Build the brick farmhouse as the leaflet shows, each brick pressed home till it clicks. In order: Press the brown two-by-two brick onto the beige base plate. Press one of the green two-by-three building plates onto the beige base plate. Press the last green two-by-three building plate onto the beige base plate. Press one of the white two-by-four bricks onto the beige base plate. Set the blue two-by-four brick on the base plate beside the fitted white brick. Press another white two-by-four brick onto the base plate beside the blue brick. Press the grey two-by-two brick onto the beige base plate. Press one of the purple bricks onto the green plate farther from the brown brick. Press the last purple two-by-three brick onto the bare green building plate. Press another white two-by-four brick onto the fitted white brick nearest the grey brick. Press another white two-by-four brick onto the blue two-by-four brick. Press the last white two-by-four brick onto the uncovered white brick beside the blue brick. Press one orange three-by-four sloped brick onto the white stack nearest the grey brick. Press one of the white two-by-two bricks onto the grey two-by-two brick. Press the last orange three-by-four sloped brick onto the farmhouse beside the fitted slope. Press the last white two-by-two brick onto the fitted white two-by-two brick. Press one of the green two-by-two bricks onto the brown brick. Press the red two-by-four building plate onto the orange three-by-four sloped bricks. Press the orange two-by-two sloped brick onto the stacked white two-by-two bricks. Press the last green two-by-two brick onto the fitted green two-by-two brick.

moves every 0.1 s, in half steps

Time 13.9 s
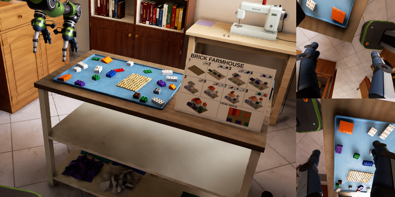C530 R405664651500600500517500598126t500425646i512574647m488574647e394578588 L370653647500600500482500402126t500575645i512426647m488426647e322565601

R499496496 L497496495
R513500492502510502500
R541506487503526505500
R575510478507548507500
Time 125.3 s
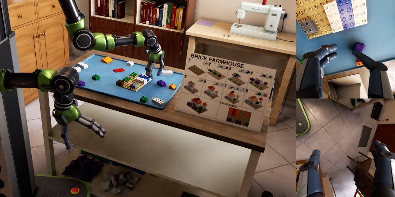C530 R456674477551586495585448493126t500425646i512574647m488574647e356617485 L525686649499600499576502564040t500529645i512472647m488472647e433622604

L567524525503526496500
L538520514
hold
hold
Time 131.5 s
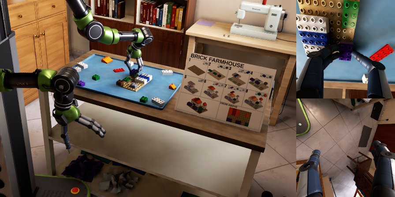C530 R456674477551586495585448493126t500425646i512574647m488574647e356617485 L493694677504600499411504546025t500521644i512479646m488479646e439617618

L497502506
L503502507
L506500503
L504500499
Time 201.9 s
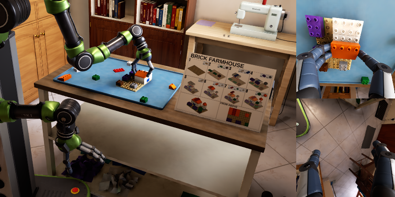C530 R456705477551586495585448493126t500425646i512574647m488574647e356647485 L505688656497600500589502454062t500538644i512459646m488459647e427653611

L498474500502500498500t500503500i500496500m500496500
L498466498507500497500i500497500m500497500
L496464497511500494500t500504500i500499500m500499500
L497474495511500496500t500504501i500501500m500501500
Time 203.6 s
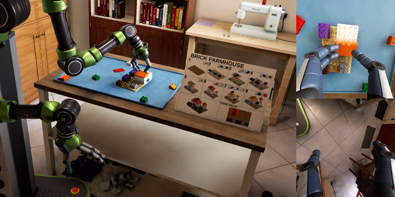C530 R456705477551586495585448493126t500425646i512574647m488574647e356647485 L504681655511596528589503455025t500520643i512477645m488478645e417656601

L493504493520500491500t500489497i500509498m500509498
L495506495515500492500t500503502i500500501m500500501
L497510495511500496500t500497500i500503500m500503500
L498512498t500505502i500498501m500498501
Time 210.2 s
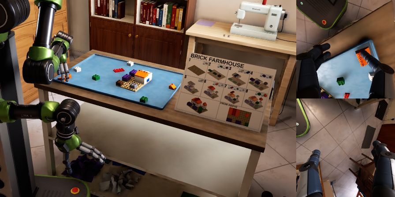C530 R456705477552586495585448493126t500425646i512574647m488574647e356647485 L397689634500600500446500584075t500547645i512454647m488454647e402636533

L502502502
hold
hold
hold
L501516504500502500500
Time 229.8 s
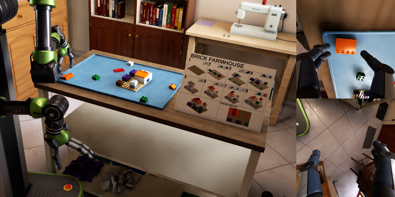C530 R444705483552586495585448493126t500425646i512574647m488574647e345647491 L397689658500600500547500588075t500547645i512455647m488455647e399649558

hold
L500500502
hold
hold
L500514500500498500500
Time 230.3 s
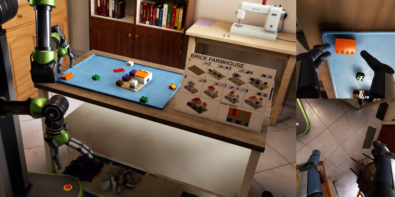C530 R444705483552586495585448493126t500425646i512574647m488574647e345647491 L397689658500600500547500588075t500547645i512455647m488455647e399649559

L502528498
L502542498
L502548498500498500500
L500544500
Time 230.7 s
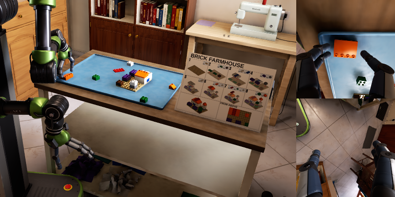C530 R444705483552586495585448493126t500425646i512574647m488574647e345647491 L397696658500600500546500589075t500547645i512455647m488455647e399648558

L500534500
L500522500
hold
hold
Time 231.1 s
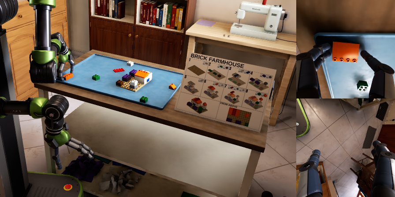C530 R444705483552586495585448493126t500425646i512574647m488574647e345647491 L397699658500600500546500589075t500547645i512455647m488455647e399648557

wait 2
Lt500495500i500505500m500505500
hold
Lt500495500i500505500
Lt500495500i500505500m500505500
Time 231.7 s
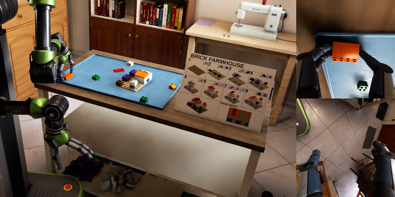C530 R444705483552586495585448493126t500425646i512574647m488574647e345647491 L397699658500600500546500589067t500542645i512459647m488458647e399648557

Lt500495500i500505500m500505500
Lt500495500i500505500m500505500
Lt500500501i500501500m500505500
Lm500505500
Lt500493499i500505499m500505499
Lt500479496i500514498m500513498
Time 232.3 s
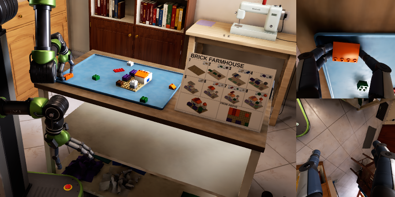C530 R444705483552586495585448493126t500425646i512574647m488574647e345647491 L397699658500600500546500589061t500540646i512462647m488462647e399648557

Lt500468490i500523495m500521495
Lt500467489i500525494m500524494
L506488501500504500500i500527494m500526494
L518466501500510500500i500528494m500527494
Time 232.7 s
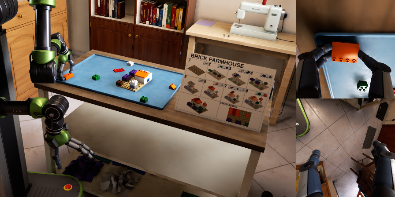C530 R444705483552586495585448493126t500425646i512574647m488574647e345647491 L397699658500600500546500589057t500536645i512462646m488462647e399648557

L544448505502528500500
L582440508502550502500
L614444511500568502500
L634452512500578500500
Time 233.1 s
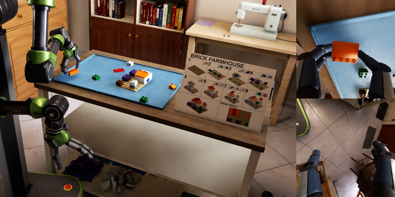C530 R444705483552586495585448493126t500425646i512574647m488574647e345647491 L407691659499600501564500577057t500536645i512462646m488462647e392650560

L642460513498580500500
L646464514498578500500
L650468513498574500500
L650470513500570500500
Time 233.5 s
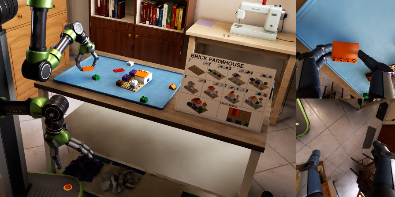C530 R444705483552586495585448493126t500425646i512574647m488574647e345647491 L430685661498600501590501544057t500536645i512462646m488462647e386655576

L652474513500566498500
L652476513498562498500
L652478513498558498500
L652480513498554500500
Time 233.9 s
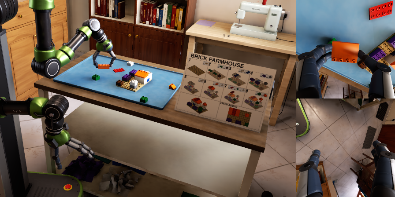C530 R444705483552586495585448493126t500425646i512574647m488574647e345647491 L450681663498600501599501515057t500536645i512462646m488462647e392657594

L650482513500552500500
L650484513500550500500
L650486513498548500500
L650488513498544500500
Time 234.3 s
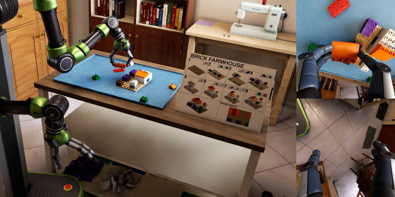C530 R445705483551586495585448493126t500425646i512574647m488574647e345647491 L477679665498600501599503483057t500536645i512462646m488462647e406656610

L650492513498542498500
L648498512500540498500
L632506512500536498500
L604516509500528498500
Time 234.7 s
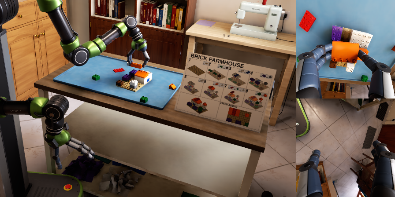C530 R445705483551586495585448493126t500425646i512574647m488574647e345647491 L498678667498600501593502464057t500536645i512462646m488462647e423650621

L568518505500518498500
L538516502500510498500
L518508501
hold
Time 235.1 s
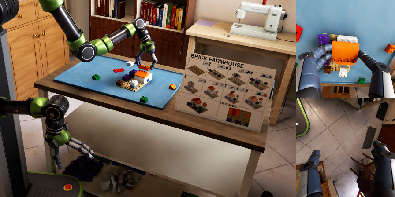C530 R445705483551586495585448493126t500425646i512574647m488574647e345647491 L510681668498600501589502454057t500536645i512462646m488462647e429647624

hold
hold
hold
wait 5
L497496495
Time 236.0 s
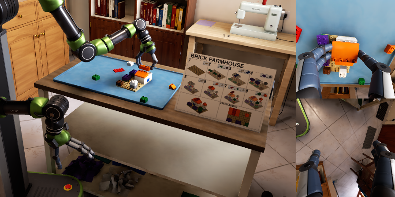C530 R445705483551586495585448493126t500425646i512574647m488574647e345647491 L511682668498600501589502454057t500536645i512462646m488462647e429647624

hold
hold
hold
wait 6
L500500500500502500500
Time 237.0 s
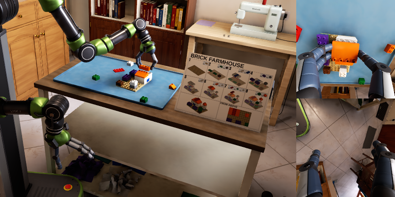C530 R445705483551586495585448493126t500425646i512574647m488574647e345647491 L510682667498600501589502454057t500536645i512462646m488462647e429647624

L502504500498502500500
L504516501
L502526498
L498528498
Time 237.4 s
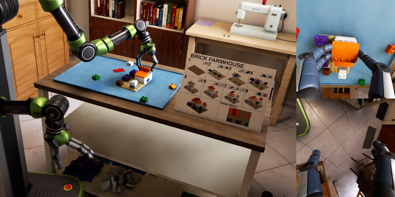C530 R445705483551586495585448493126t500425646i512574647m488574647e345647491 L511684667498600500588502453057t500536645i512462646m488462647e429646625

L497522495
L494514497
L492510497
L492506497
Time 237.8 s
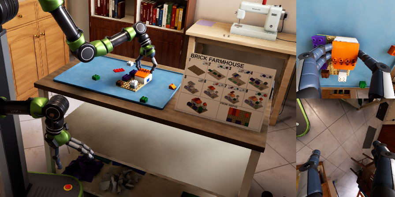C530 R445705483551586495585448493126t500425646i512574647m488574647e345647491 L510687667498600500588501453057t500536645i512462646m488462647e428647624

L494504497
hold
L499502496
L501502494
L503502492
hold
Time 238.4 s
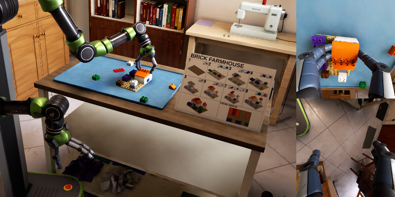C530 R444705483551586495585448493126t500425646i512574647m488574647e345647491 L510687667498600500588502453057t500536644i512462646m488461647e428647624

L503502494
L500502498
L498504500
L496510499
L496520499
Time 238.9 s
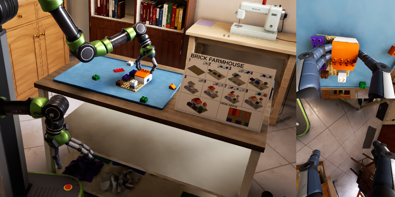C530 R444705483551586495585448493126t500425646i512574647m488574647e345647491 L511688667498600500588502453057t500536644i512462646m488461647e428647624

L498528498502502502500
L498534498501502504500t500470491
L498534498
hold
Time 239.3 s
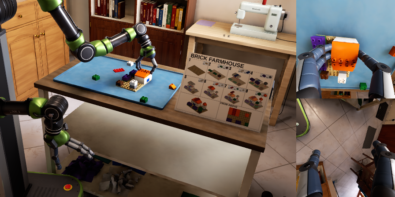C530 R444705482552585496585448492126t500425646i512574647m488574647e345647491 L511688667498600502588503453057t500535644i512461646m488461646e429647624

hold
L496530499
L496520499498500500500
L496510499
L496508499496500499500
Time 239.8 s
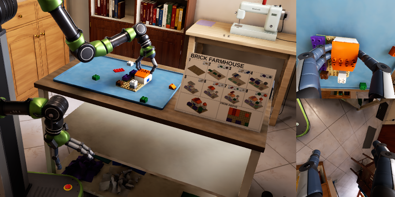C530 R444705482552586495585448492126t500425646i512574647m488574647e345647491 L511688667498600502588503453057t500535644i512461646m488461646e429647624

hold
hold
hold
L498502498t500476494i500521496m500520496
L498498498500500500500t500492499i500507500m500507500
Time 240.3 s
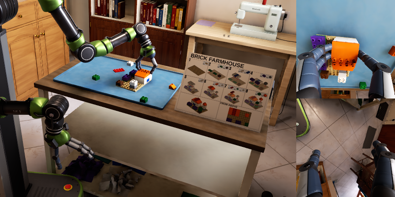C530 R444705483551586495585448493126t500425646i512574647m488574647e345647491 L511688667498600501588502453057t500536644i512461646m488461646e429647624

L498494500t500501500i500499500m500499500
L498492500t500502500i500498500m500498500
L498484500t500503500i500497500m500497500
L498474498t500503500i500496500m500496500
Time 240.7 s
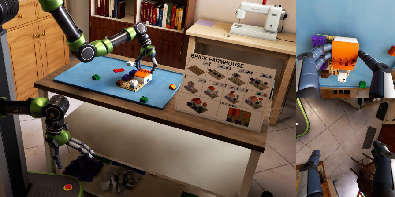C530 R445705483551586495585448493126t500425646i512574647m488574647e345647491 L511687667498600501588502453062t500539644i512459646m488459647e429647624

L498468498495502503500t500503500
L498468500491502507500t500503500i500499500m500499500
L500476500491500507500t500503501
hold
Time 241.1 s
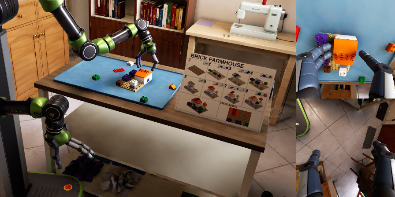C530 R445705483551586495585448493126t500425646i512574647m488574647e345647491 L511682667495600497588503453069t500543645i512457647m488456647e431645626

Lt500502501
hold
hold
L498496502491500503500t500491500i500508500m500508500
L499494504485500508500t500488500i500512500m500512500
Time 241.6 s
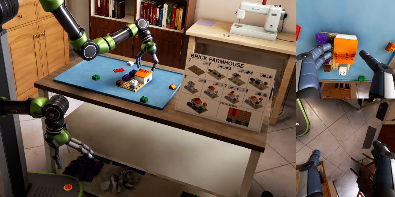C530 R445705483551586495585448493126t500425646i512574647m488574647e345647491 L511682667494600495588503453068t500543645i512458647m488458647e431645626

L501492506478502511500t500488500i500512500m500512500
L501492506476502512500t500488500i500512500m500512500
L501494506475502514500t500488500i500512500m500512500
L501494506475500514500t500497499i500503499m500503499
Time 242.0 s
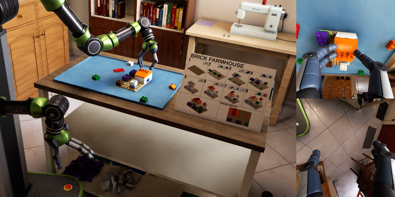C530 R445705483551586495585448493126t500425646i512574647m488574647e345647491 L511681668489598485588503452041t500529645i512471647m488470647e436640632

L501496506478500512500t500487496i500510497m500510497
L499500506480500513500t500499500i500502500m500502500
L499504504482500509500t500489497i500509498m500509498
L500506502487500508500t500502502i500499501m500500501
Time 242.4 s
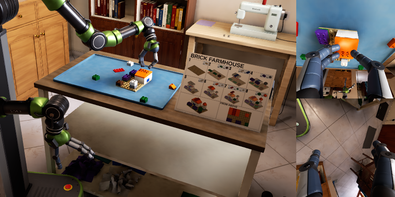C530 R445705483551586495585448493126t500425646i512574647m488574647e345647491 L511681668481594473587503452025t500521644i512478645m488478645e441635637

L498508500491500505500t500496500i500503500m500503500
L498510500t500489496i500509498m500509498
L498512500t500499500i500500501m500501500
L498512498t500506502i500497501m500497501
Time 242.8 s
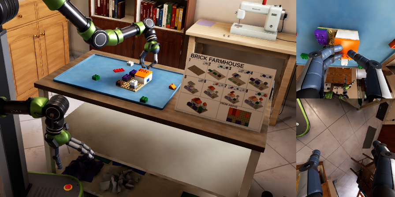C530 R445705483551586495585448493126t500425646i512574647m488574647e345647491 L511683669478592468587504451010t500512642i512485645m488485644e442633639

L498512498
L498516498i500497501
L498522498
L496532497t500505502
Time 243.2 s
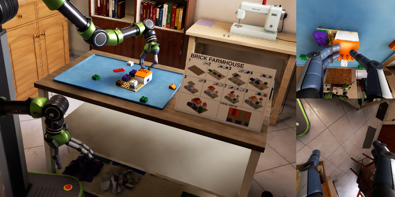C530 R444704483552586495585448493126t500425646i512574647m488574647e345647491 L511684669479592468587503451021t500518644i512479646m488479646e442633639

L496540497t500506502
L495546495t500507503
L495544495i500499501m500499501
Lt500508503
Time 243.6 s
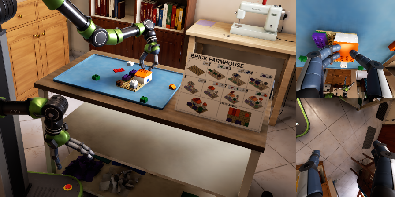C530 R444705483552585496585448493126t500425646i512574647m488574647e345647491 L512685670480593468587502452021t500518644i512480646m488480646e443632640

Lt500509504i500498502m500499502
L491536490t500510504
L491520490t500511504m500498502
L490506488t500512504i500497502
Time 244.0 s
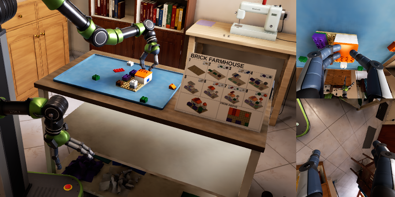C530 R444705483552585495585448493126t500425646i512574647m488574647e345647491 L512685670481593468588502452021t500519644i512481646m488481646e443632640

L490502488t500512504
Lt500512504i500496501m500497501
Lt500512504i500497501
Lt500511503i500499500m500500499
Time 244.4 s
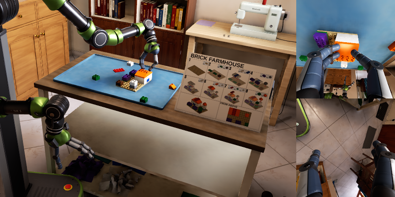C530 R445704483551586495585448493126t500425646i512574647m488574647e345647491 L512685670480593468588503452027t500522646i512478648m488478648e442633639

Li500501499
hold
L497506493t500516501i500494499m500493500
L496500497500500500500t500519500i500492500m500491500
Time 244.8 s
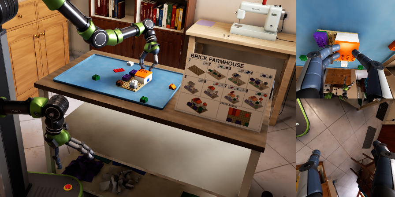C530 R444704483552586495585448493126t500425646i512574647m488574647e345647491 L511684670480593468588503452030t500525647i512478647m488478647e442633639

L498496500t500519499i500492500
L498492500
L498476502t500495499
L496458501t500489499
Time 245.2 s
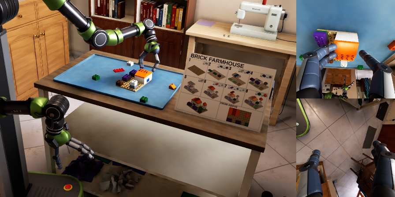C530 R445705483551586495585448493126t500425646i512574647m488574647e345647491 L512684670480593468588502452055t500542646i512470647m488470647e442633639

L487448516503500496500
L472446546509502493500
L455462576516502490500t500497500
L441482600520502487500
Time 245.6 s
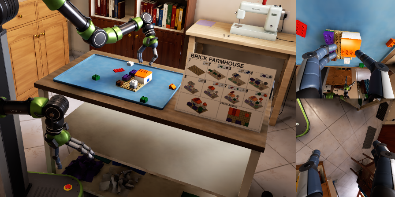C530 R445705483551586495585448493126t500425646i512574647m488574647e345647491 L509676676483594472587502452045t500532645i512470647m488470647e440633641

L433500610521502485500t500499500
L430512614523504486500
L430522614523504486500
L431528612525504486500
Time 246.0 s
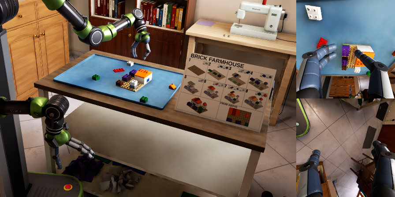C530 R445704483551586495585448493126t500425646i512574647m488574647e345647491 L499677694490598483587500450044t500531645i512470647m488470647e434634646

L433536610523504486500
L435542609523506486500
L443548596520506487500
L455550574516504490500
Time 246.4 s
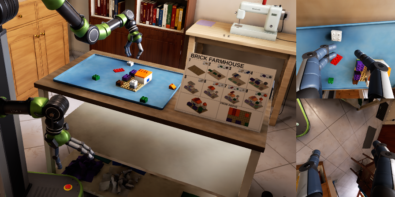C530 R445704483551586495585448493126t500425646i512574647m488574647e345647491 L489684712498600495585499448044t500531645i512470647m488470647e429633651

L470540546511502494500
L482524523
hold
L496502501
